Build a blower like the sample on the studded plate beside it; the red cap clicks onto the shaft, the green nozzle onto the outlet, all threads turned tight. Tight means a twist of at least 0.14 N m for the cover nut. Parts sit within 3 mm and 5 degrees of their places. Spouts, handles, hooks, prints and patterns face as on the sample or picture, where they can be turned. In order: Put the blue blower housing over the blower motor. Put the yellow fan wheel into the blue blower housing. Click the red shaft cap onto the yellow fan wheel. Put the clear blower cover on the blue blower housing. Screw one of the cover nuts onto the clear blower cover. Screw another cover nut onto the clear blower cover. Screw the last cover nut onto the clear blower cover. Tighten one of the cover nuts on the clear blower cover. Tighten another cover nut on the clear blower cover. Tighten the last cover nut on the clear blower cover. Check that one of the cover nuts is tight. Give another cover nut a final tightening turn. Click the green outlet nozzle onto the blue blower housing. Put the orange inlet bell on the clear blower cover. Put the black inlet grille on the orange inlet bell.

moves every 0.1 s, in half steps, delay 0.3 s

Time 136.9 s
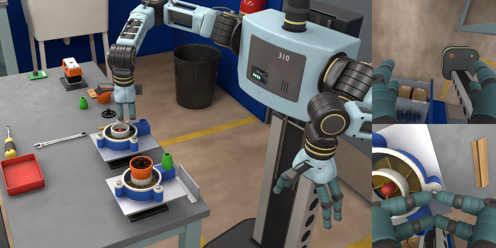C532 R457683543500600499481501598004t519490609i519510609m481506607r481494608e476616617 L570658426500600500436500577112t519566631i519434631m481434631r481566631e645614433

R488500517500378500500i500503500
R485498516500366500500t500499500i500501500m500504500r500496500
R484498512500364500500
R482498508500362500500t500501500i500499500m500503501r500497501
R480500505500362500500m500502501r500498501e496494491
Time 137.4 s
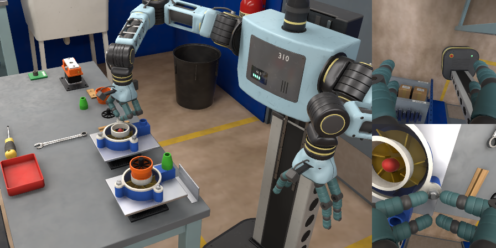C532 R455684546500600500426500567013t519485609i519515609m481510608r481490608e477616618 L569658426500600500436500577112t519566631i519434631m481434631r481566631e645614433

R480498500500360500500
R480498496500360500500
R482500491500360500500
R485500487498360501500
R488500484498360501500e490492478
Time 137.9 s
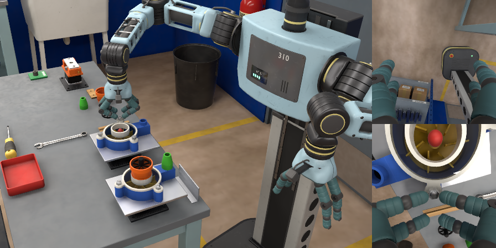C532 R451683547501600500404501473012t519486609i519514609m481514609r481486609e477616618 L569658426500600500436500577112t519566631i519434631m481434631r481566631e645614433

R492500482500362500500
R495498480500362500500
R500498480500364500500
R503498483498374501500
R507498486498392501500
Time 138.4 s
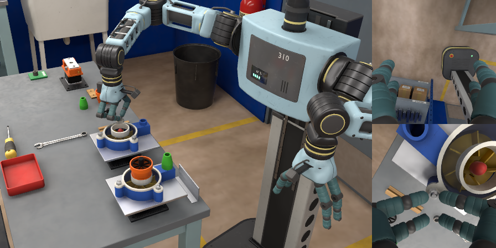C532 R448684544500600500473500404012t519486609i519514609m481514609r481486609e475615614 L569658426500600500436500577112t519566631i519434631m481434631r481566631e645614433

R505500491498428501500e496496491
hold
R502500499
hold
hold
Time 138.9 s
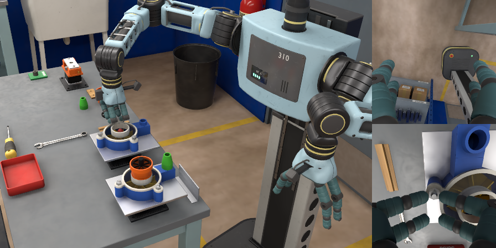C532 R448684540500600500548500412012t519486609i519514609m481514609r481486609e474615611 L569658426500600500436500577112t519566631i519434631m481434631r481566631e645614433

Rt500505500i500495500m500495500r500505500
R501498502500502500500
R501498502500504500500t500505500i500495500r500505500
R502500504500512500500t500499500i500501500m500495500r500505500
R499502507500538500500m500495500r500505500
R497502512500568500500t500500499i500499500m500498500r500502500
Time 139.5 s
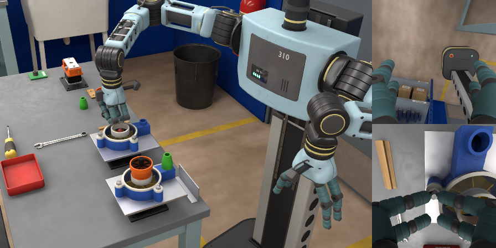C532 R448684540500600500550500413006t519489609i519511609m481511609r481489609e474614611 L570658426500600500436500577112t519566631i519434631m481434631r481566631e645614433

R497500517500600500500t500503499i500496498m500499498r500502498
R501500522500622500500t500504499i500495498m500498497r500502497e507502514
R504502522500634500500e508502518
R508502523500638500500t500503498i500495497r500503497e508502518
R512502521502640499500t500504498i500494497m500497498e508504518
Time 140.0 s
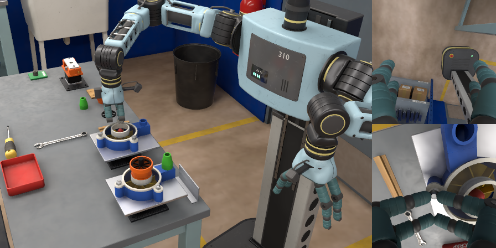C532 R448683541500600500518500402005t519490608i519510609m481507609r481493609e474615612 L570658426500600500436500577112t519566631i519434631m481434631r481566631e645614433

R516502519502642499500i500493496m500496497r500504497e509500514
R520502515500642500500
R521502512500642500500t500505497i500492495m500495497r500505497
R523502507500640500500
R523502502502640499500
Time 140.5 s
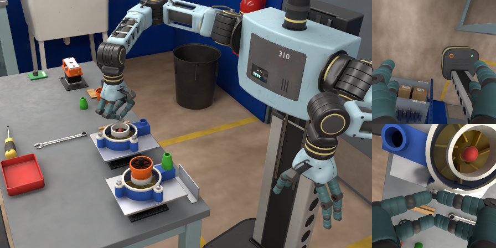C532 R449683546500600500427500431004t519490609i519510609m481506607r481494607e476615616 L570658426500600500436500577112t519566631i519434631m481434631r481566631e645613433

R523502498502640499500
R522502494502642499500e497496495
R519502489500642500500e495490489
R516502486500638500500
R513502485500626500500
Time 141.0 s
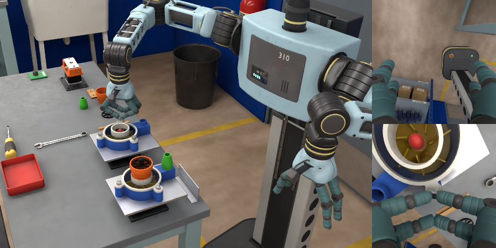C532 R454683547500600500404500527004t519490609i519510609m481506607r481494607e478616619 L570658426500600500436500577112t519566631i519434631m481434631r481566631e645614433

R509502487500608500500
R505502491500574500500
R503502496
hold
hold
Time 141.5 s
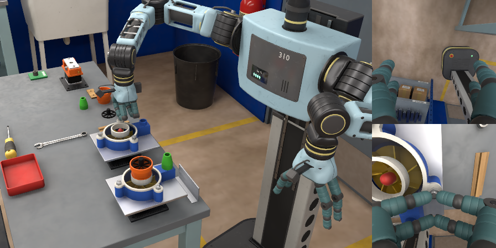C532 R457683544500600500466500594004t519490609i519510609m481506607r481494607e477615617 L570658426500600500436500577112t519566631i519434631m481434631r481566631e645614433

hold
hold
R502502504499490498500t500503498i500496497m500497498r500503498
R501502506499478498500t500499500i500499500m500499500r500499500
R498502510499452498500t500498500i500502500m500502500r500498500
